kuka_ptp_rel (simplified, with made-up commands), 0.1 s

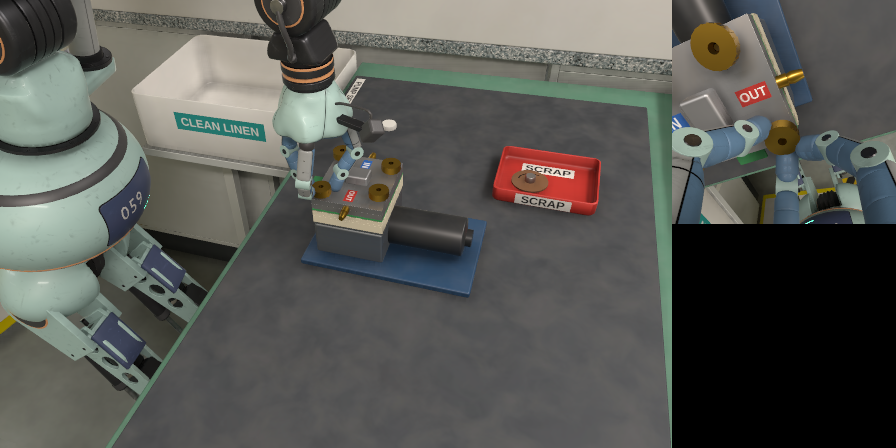R joints 11 17 115 3 39 134, 407 -82 132, 1 0 -100, -84 -54 0, 19, tips 0 -19 147, 4 17 142, -13 10 146. Torso joints 258. Base. Camera 595 -674 603, -21 73 -66, 97 23 -6

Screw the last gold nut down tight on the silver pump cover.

PTP_REL {A1 -0.10, A2 -0.11, A3 0.15, A4 -0.03, A5 -0.06, A6 0.12}
GRIP(21.4)
SET_thumb({thumb_x 0.0, thumb_y -3.8, thumb_z 0.7})
SET_index({index_x 2.0, index_y 1.9, index_z 0.3})
SET_middle({middle_x -3.2, middle_y 3.3, middle_z 1.0})
